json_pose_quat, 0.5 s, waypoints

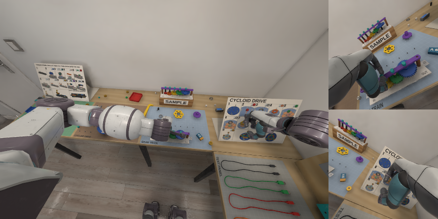R 465 -367 213, 0 0 -100, 100 1 0, 11, tips 24 36 133, 26 80 135, 9 54 93. L 476 45 71, 0 0 -100, -100 -4 0, 0, tips 25 -43 133, 27 -72 136, 9 -56 78. Base. Head 9 50. Camera 126 12 708, 64 10 -76, 15 -99 0
{"right": {"position": [0.465, -0.367, 0.213], "rotation": [0.001, -0.705, -0.709, -0.002], "gripper": 0.011, "thumb": [0.024, 0.036, 0.133], "index": [0.026, 0.080, 0.135], "middle": [0.009, 0.054, 0.093]}, "left": {"position": [0.476, 0.045, 0.071], "rotation": [0.002, -0.723, 0.691, -0.001], "gripper": 0.000, "thumb": [0.025, -0.043, 0.133], "index": [0.027, -0.072, 0.136], "middle": [0.009, -0.056, 0.078]}, "base": [0.000, 0.000, 0.000], "head": [0.150, 0.871]}

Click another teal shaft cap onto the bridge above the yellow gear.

{"right": {"position": [0.465, -0.366, 0.212]}, "left": {"position": [0.476, 0.045, 0.066], "thumb": [0.027, -0.060, 0.125], "index": [0.030, -0.055, 0.126]}}
